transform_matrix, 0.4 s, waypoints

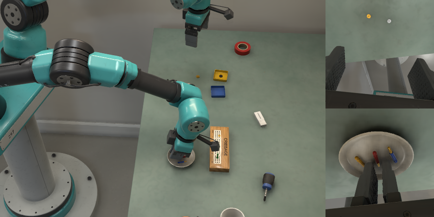R 719 -50 24, -25 -10 -96, 36 -93 0, 11. L 654 291 236, 0 0 -100, 0 -100 0, 94. Camera 1067 -932 1297, -27 61 -74, 92 39 -1
right matrix: 0.898 0.363 -0.250 0.719 0.350 -0.932 -0.097 -0.050 -0.268 0.000 -0.963 0.024; gripper: 0.011
left matrix: 1.000 -0.001 0.001 0.654 -0.001 -1.000 -0.001 0.291 0.001 0.001 -1.000 0.236; gripper: 0.094

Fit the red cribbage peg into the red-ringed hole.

right matrix: 0.898 0.363 -0.249 0.719 0.350 -0.932 -0.097 -0.051 -0.268 0.000 -0.964 0.020
